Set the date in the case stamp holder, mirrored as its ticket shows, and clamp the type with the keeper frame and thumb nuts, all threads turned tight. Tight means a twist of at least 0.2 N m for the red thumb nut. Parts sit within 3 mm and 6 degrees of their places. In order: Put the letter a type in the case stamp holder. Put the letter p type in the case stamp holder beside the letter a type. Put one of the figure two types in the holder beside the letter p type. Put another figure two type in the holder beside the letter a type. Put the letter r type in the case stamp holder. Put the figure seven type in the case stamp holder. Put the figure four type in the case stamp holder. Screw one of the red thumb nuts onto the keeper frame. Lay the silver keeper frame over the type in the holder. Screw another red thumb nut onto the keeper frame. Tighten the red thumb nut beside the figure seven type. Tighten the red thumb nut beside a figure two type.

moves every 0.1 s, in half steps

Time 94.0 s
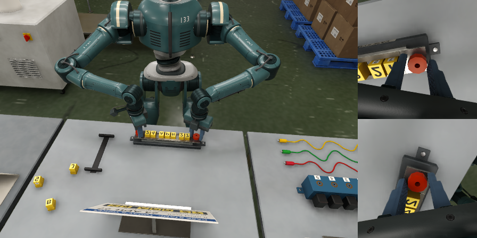C545 R460693423500600500458500591034e392633455 L524694419500600500587500452034e590624451

hold
R500498500 L500498500
R500486500 L500486500
R500470500499500498526 L500470500498500501526
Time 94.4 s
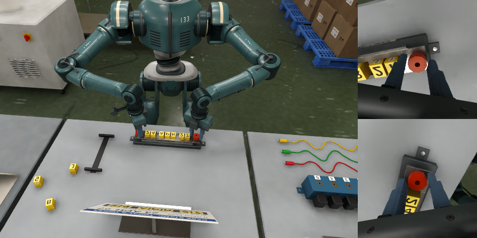C545 R460692423500600500459500591034e392633455 L524693419500600500587500451034e590623451

R498450501497500497500 L502448499494500502500
R496434500491500495500 L504432500491500506500
R485420495479500491500 L516420496482500509500
R469418493471500488500 L531418492471500514500
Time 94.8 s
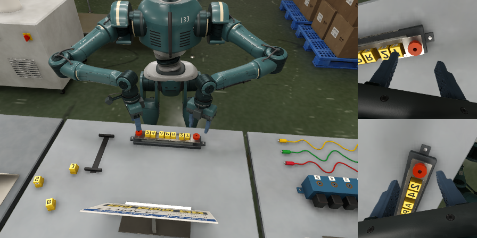C545 R459679422504600492459509591060e387628456 L525680419496600493587500451060e595617453

R450432488468500485500 L549430489467500515500
R439452483469500487500 L563450486469500514500
R447476487477500490500 L554476485476500510500
R463490489484500493500 L537492490485500506500
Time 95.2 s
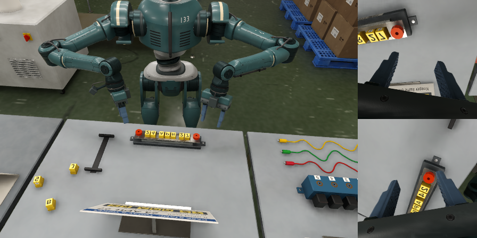C545 R447668420514595471461533586060e374623469 L537669416487594470587497451060e610614466

R481500495 L517500495493500503500
R493502499 L507500497
hold
hold
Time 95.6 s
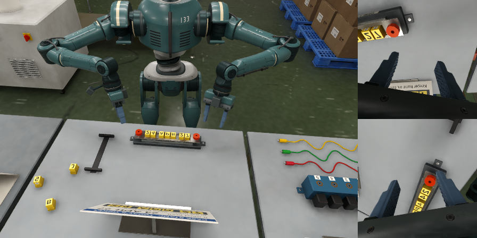C545 R446668419515594469461534586060e372622472 L538669415486594468587497451060e612614469

hold
hold
hold
hold
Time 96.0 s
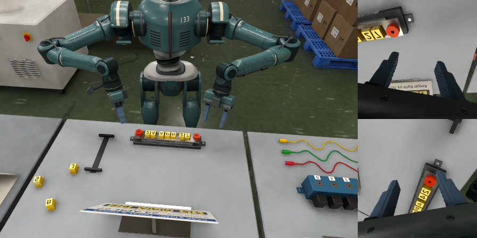C545 R446668419515594469461534586060e372623472 L538669415486594468587497451060e612614469

hold
hold
hold
hold
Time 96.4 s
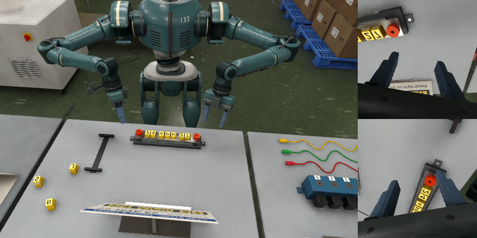C545 R446668419515594469461534586060e372623472 L538669415486594468587497451060e612614469

done
